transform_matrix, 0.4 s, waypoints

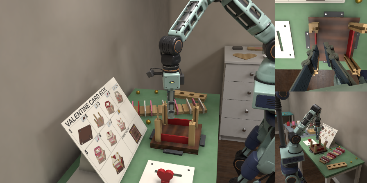R 401 339 976, 0 1 -100, 38 -92 -1, 18. Base. Camera 125 1183 1464, 41 -82 -40, -90 -42 -6
matrix: 0.924 0.383 0.004 0.401 0.383 -0.924 0.007 0.339 0.006 -0.005 -1.000 0.976; gripper: 0.018
base: 0.000 0.000 0.000

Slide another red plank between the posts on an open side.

matrix: 0.670 0.743 -0.006 0.471 0.743 -0.670 0.000 0.280 -0.004 -0.004 -1.000 1.015
